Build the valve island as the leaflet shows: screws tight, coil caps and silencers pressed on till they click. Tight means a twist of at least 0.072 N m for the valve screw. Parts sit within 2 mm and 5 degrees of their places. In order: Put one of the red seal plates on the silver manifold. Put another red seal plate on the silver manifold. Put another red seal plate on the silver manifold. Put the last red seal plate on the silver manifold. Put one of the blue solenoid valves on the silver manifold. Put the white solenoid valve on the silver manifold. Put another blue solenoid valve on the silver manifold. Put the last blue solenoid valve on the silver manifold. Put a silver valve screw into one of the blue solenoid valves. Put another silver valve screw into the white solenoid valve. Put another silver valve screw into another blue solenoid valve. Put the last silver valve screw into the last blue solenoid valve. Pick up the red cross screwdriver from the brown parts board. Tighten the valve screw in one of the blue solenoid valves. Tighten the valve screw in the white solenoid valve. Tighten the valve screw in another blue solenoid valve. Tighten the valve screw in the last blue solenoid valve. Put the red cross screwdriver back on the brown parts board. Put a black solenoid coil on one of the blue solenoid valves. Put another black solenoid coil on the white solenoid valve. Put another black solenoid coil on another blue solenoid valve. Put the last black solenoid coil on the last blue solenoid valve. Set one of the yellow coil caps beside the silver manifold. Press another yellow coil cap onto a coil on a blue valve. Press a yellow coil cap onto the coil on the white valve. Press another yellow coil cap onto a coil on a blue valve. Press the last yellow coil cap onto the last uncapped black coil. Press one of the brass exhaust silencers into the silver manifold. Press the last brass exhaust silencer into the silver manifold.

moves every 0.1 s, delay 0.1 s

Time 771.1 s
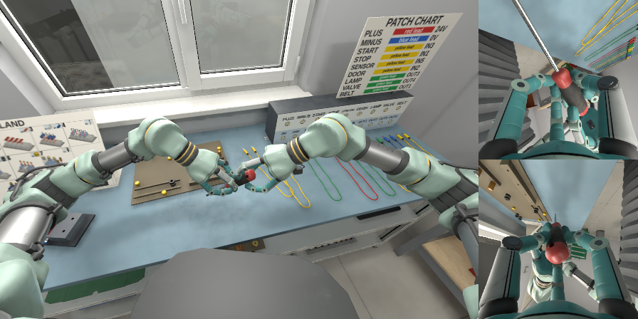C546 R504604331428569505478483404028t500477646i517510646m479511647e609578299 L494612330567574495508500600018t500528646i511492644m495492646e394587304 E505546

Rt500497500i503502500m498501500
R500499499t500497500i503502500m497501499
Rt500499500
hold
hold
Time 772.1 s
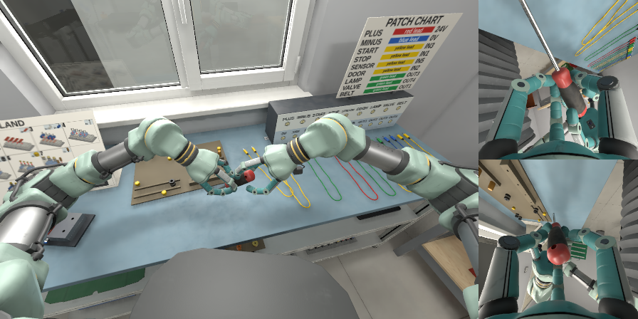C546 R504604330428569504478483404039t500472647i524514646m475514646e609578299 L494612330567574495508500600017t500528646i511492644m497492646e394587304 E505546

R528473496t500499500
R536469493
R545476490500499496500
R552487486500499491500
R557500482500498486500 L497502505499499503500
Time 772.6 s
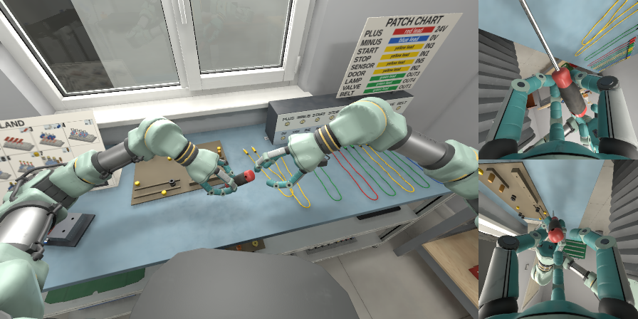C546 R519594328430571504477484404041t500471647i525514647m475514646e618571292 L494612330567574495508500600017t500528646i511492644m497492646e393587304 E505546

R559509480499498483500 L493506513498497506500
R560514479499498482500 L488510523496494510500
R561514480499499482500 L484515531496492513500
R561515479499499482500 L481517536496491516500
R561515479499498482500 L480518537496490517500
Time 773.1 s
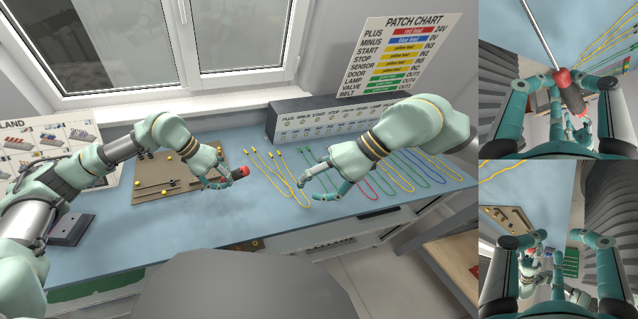C546 R544598321447585503476489404041t500471647i525514647m475514646e631562278 L490615337559581495502505600017t500528646i511492644m497492646e395584307 E505546

R561515479499498482500 L480518538496490517500
R561514479499498482500 L480518538496489516500
R561514479499499481500 L480518538497489516500
R560515479499498481500 L479518537498489516500
R559515479500498482500 L479518537499489516500
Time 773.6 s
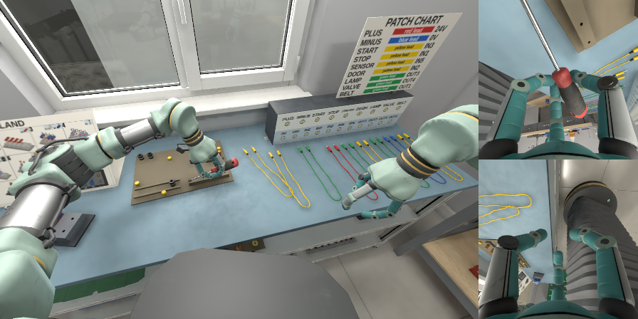C546 R576607311476597501476495403041t500471647i525514647m475514646e639556262 L479626357535594497482510598017t500528646i511493644m497492645e402577314 E505546

R558514479500498483500 L480519537500489516500
R549512483500499485500 L480519538500488516500
R536508487499499488500 L480519538500488516500
R520505492 L482518534501489515500
R508501496500500496500 L485518528501491513500
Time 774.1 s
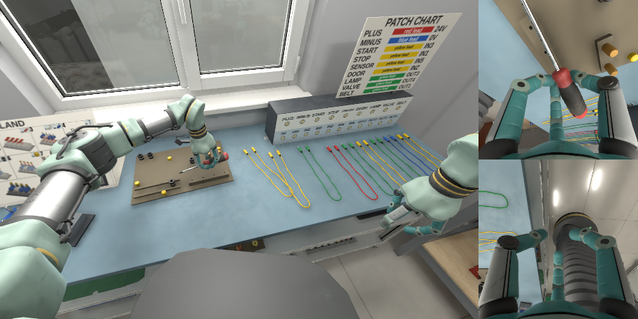C546 R599613304498600500478500402041t500471647i525514647m475514646e643555248 L469635375511599499463505593017t500528646i511493644m497492645e414573321 E505546

L489518518
L494518509501497504500
R498498499500500500500 L497514502
hold
hold
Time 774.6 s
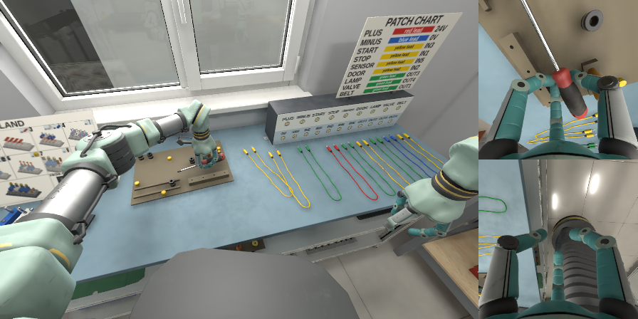C546 R601613303500600500478500403041t500471647i525514647m475514646e644555247 L466643381502600500456501590017t500528646i511493644m497492645e424574324 E505546

hold
L499499498
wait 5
R499498500 L498498499
hold
hold
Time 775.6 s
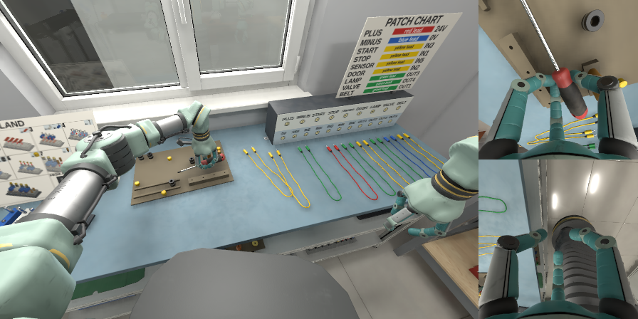C546 R601613303500600500478500403041t500471647i525514647m475514646e644555247 L466644381502600500456500590017t500528646i511493644m498493645e424574324 E505546

hold
L499504499500500501500
L500509499
L500514499499500502500
L500513500500499502500
L500508500t500491498i497503499m505509496
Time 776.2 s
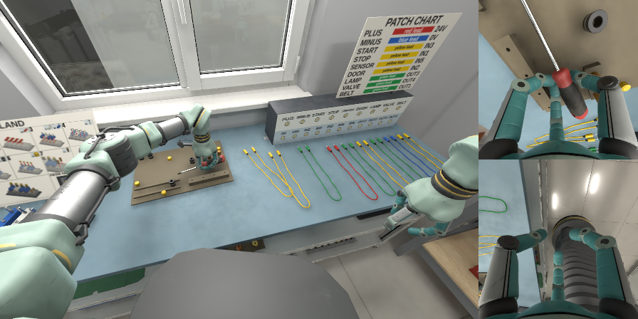C546 R601613303500600500478500403041t500471647i525514647m475514646e644555247 L465647381500600500456500590016t500528646i511493644m498493645e426576324 E505546

Lt500493498i499502499m503508497
L499499499500500500500
hold
hold
hold
L499500499
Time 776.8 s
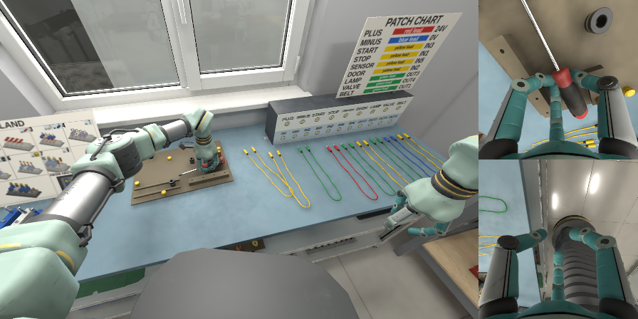C546 R601613303500600500478500403041t500471647i525514647m475514646e644555247 L466649382499600499455500589017t500528647i511492644m497492645e428577324 E505546

L499502499
L499504498
L499504498
L499504499
L499504499t500492498i498502499m504508496
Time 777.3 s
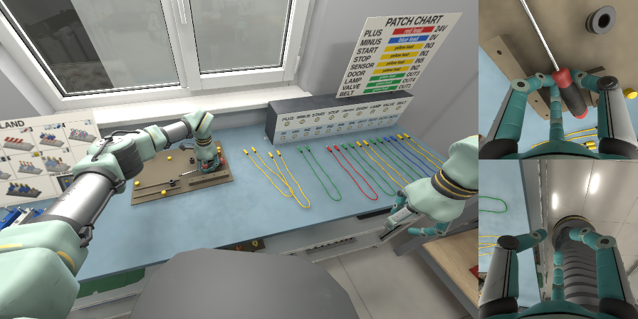C546 R601613303500600500478500403041t500471647i525514647m475514646e644555247 L466651382499600500455500589017t500528647i511492644m497492645e428578324 E505546

L499498498t500491497i496503498m505509495
L499498498
hold
Lm505509495
hold
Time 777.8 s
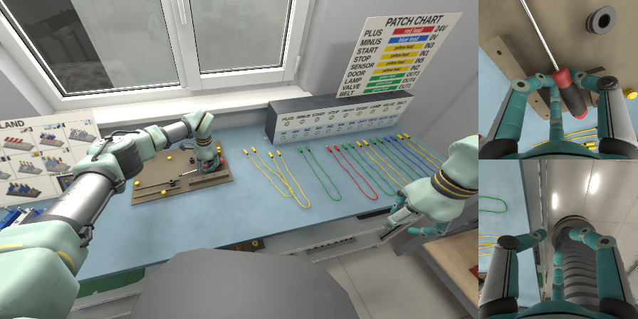C546 R601613303500600500478500403041t500471647i525514647m475514646e644555247 L466651382499600500455500589016t500527646i511492644m498492645e428578324 E505546

hold
Li497503498m505507495
L500499499t500494498i502500500m497502498
Lt500499500i510496502m486495501
Lt500501500i514494503m480492502
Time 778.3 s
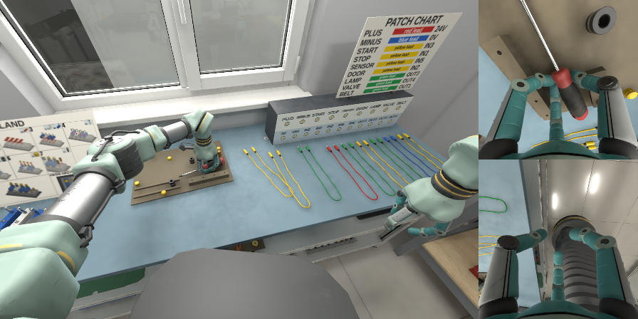C546 R601613303500600500478500403041t500471647i525514647m475514646e644555247 L466651382499600500455500589018t500527646i511491644m497491644e428578324 E505546

Li514495502m479492502
Lt500502500i508496501m484496501
Li503498501m491499501
Lm494500501
Lm496501501
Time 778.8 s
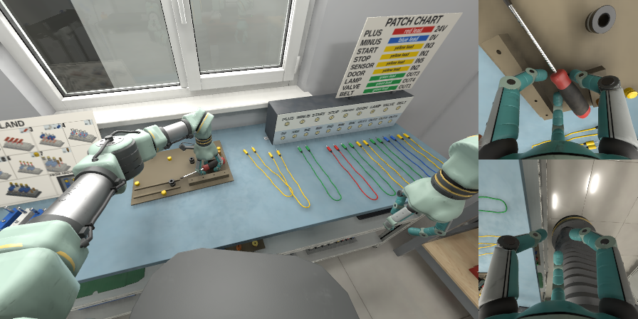C546 R601613303500600500478500403041t500471647i525514647m475514646e644555247 L466651382499600500455500589043t500529646i525486647m474485646e428578324 E505546

Lt500499500
L499495498i500499500m498500501
L499483498m499500501
L497470496m501500500
L491461486m503500500
L484460474i500501500
L477464461
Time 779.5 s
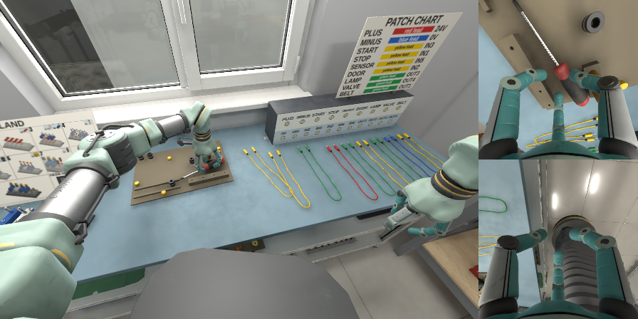C546 R601613303500600500478500403041t500471647i525514647m475514646e643555247 L465642380499600500455500589043t500528646i525485647m473485647e423573324 E505546

L472468453
L470470449
L470471449
L470471449
L470472449499500499500
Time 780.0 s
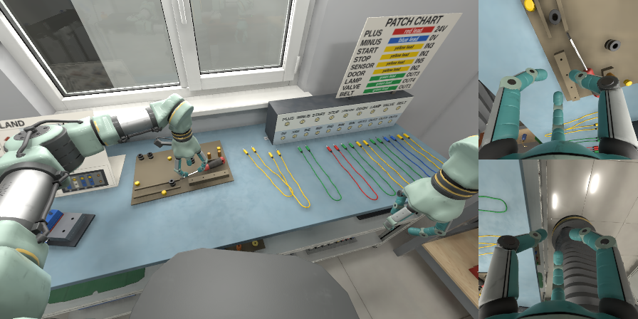C546 R601613303500600500478500403041t500471647i525514647m475514646e644555247 L454628360499600501455499589042t500528646i525486647m475485647e400565316 E505546

L470472449
L470472449
L471471450
L473473452
L478478461
